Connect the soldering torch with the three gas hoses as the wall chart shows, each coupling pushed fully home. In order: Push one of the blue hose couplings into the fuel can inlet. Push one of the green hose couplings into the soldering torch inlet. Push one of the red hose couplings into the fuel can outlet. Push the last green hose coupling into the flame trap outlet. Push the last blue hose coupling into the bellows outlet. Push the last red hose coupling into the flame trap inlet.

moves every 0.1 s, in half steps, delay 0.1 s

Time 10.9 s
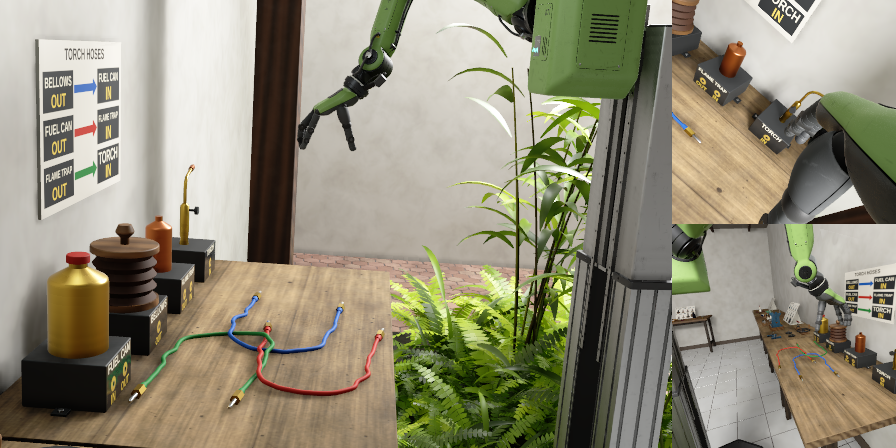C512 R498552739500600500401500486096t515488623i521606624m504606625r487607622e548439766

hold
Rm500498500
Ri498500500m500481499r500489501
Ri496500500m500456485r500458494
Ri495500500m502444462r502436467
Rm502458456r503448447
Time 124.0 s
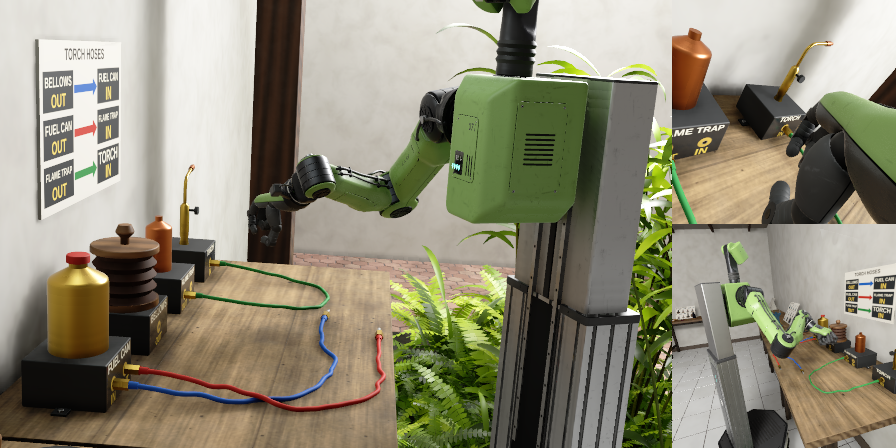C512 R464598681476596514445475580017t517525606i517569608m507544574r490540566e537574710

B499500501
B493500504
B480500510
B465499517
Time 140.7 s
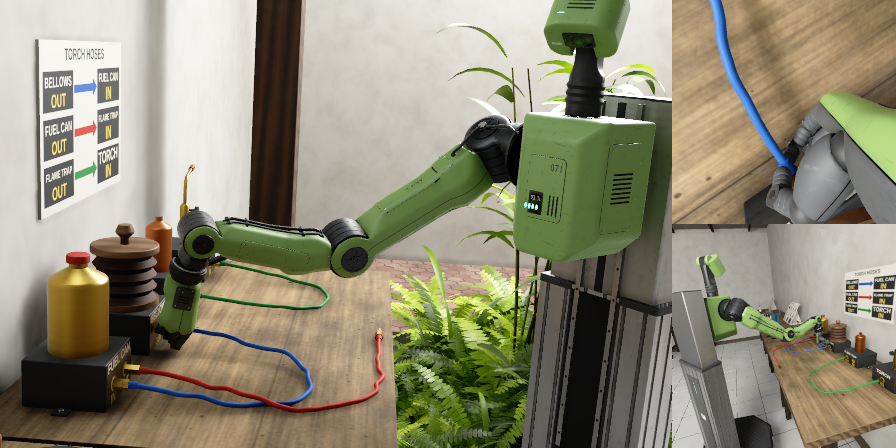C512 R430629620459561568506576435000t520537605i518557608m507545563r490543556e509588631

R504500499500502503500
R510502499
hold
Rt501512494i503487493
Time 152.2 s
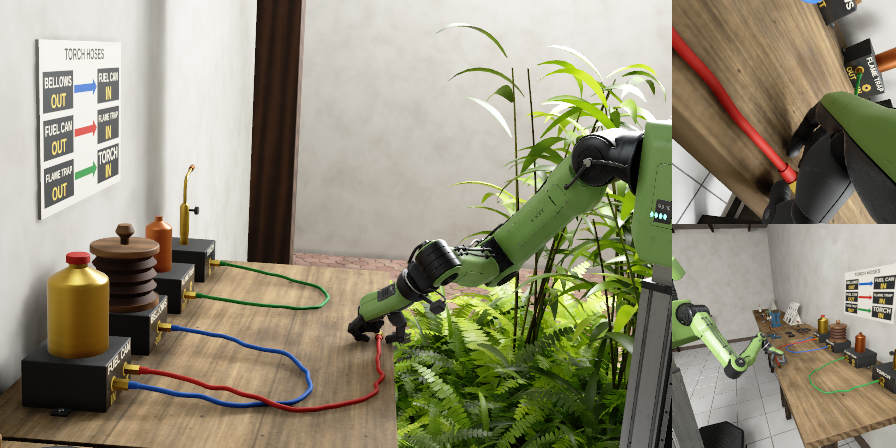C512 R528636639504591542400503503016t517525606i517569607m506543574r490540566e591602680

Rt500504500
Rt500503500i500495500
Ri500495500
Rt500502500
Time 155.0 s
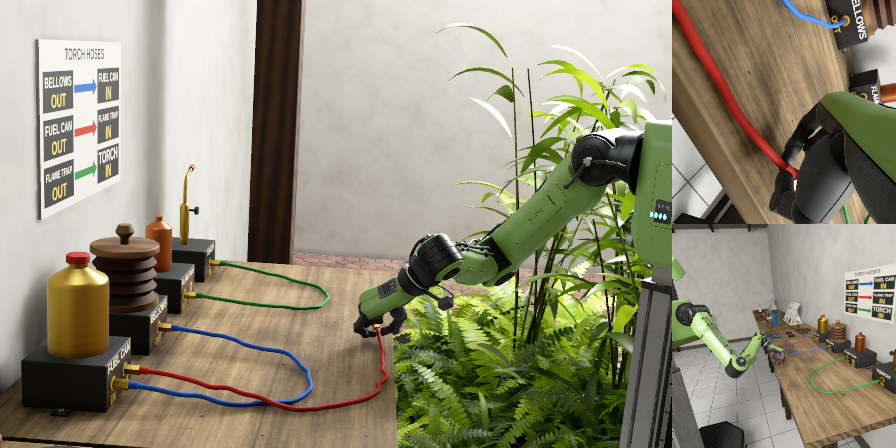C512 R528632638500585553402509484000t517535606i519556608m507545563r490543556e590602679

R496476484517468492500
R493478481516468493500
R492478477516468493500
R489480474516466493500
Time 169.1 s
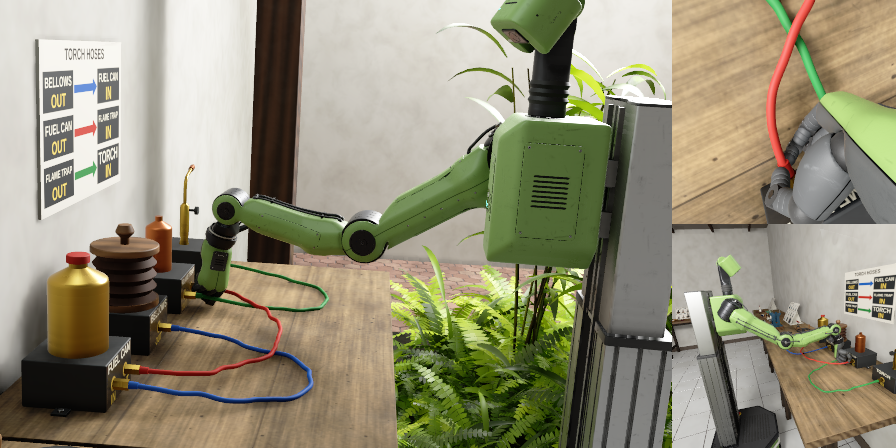C512 R434629687451560563515577438000t521537607i518557608m507545563r490543555e521587657

R504502499t499512493i503487492m500500501r500500501
R500500497500498500500t498503497i501497496m500499505r500499504
Rt496492499i499508499m500499506r500497509
R501498499t497490500i499512499m500498508r500498506
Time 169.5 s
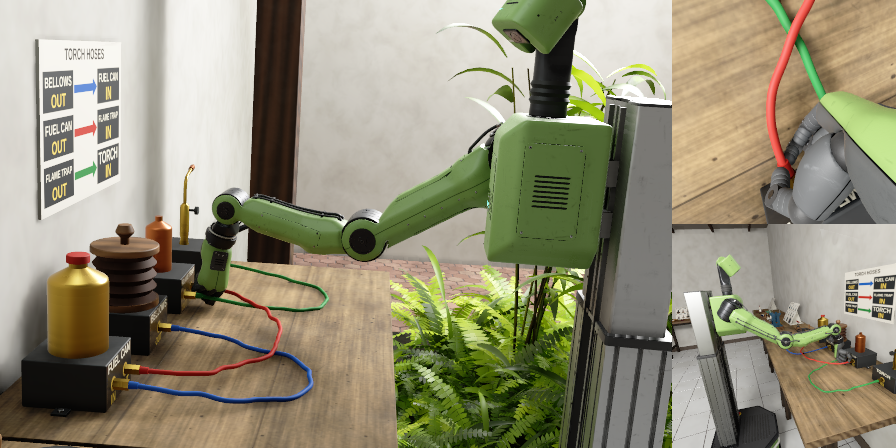C512 R434629687451560563515577438000t521536606i518558608m507544565r490542557e520587657

R507492493t497488502i499512500m499499509r500499506
R516484488t499493501i499509500m499500506r500499505
R527468482i499506500r500500505
R539450477t500500499i499505500m500501501r500501505
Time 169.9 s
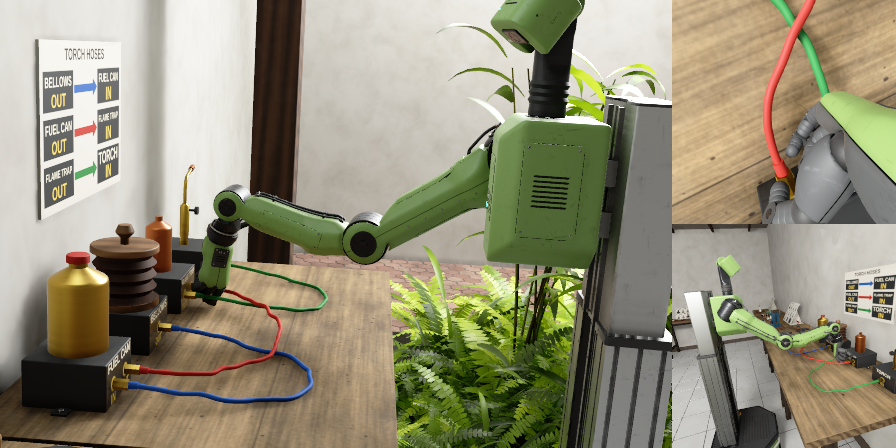C512 R435626686451560563515577438016t517524607i517569607m506543574r490539564e521588657

R556432477501500501500r500501502
R566424482503500503500r500501500
R568430499504502504500i500499500m500500499
R562444516507506504500i500496500
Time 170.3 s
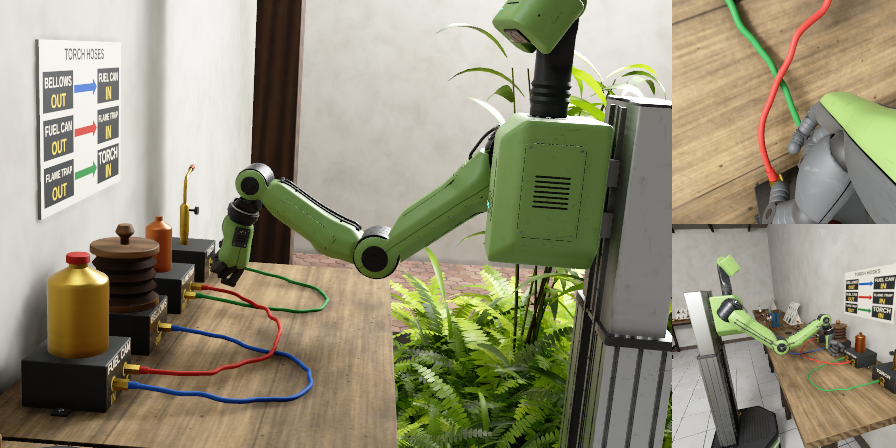C512 R446612682449558564513579440019t517525606i516573607m506544575r490540567e526595656

R552460522506506503500
R539472521506504503500
R522484512i500499500
hold
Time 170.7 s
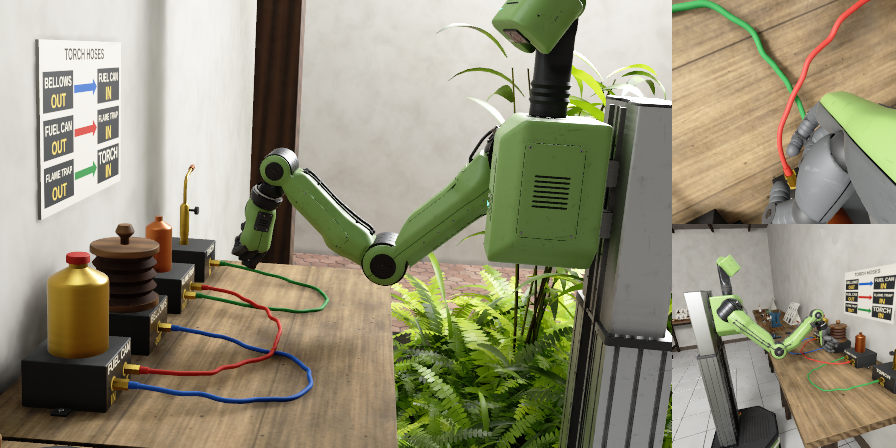C512 R456604685449553567509581443017t517525606i517570607m506544574r490541566e531599659

hold
hold
R501500501
hold
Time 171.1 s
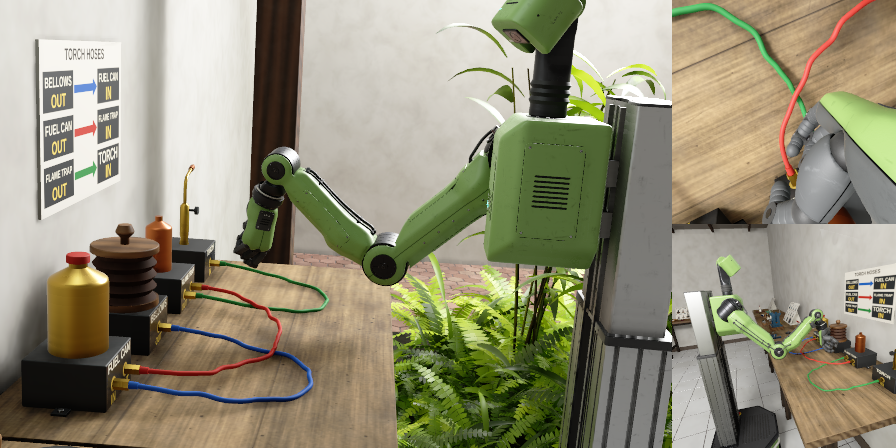C512 R456604686449553568509581443016t517525606i517569607m506544574r490541566e532599660

R501500501500500500500
hold
hold
hold
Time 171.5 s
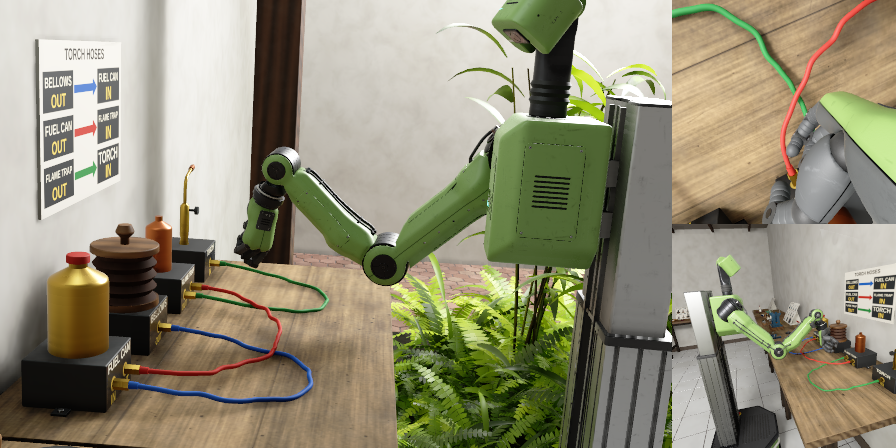C512 R457604686449553568509582443016t517525606i517569607m506544574r490541566e532599660

hold
hold
hold
hold
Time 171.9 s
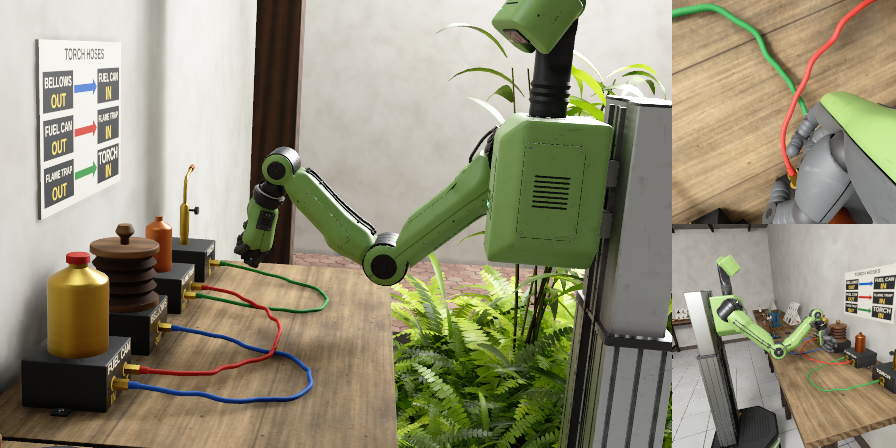C512 R457604686449553568509582443016t517525606i517569607m506544574r490541566e532599660

done
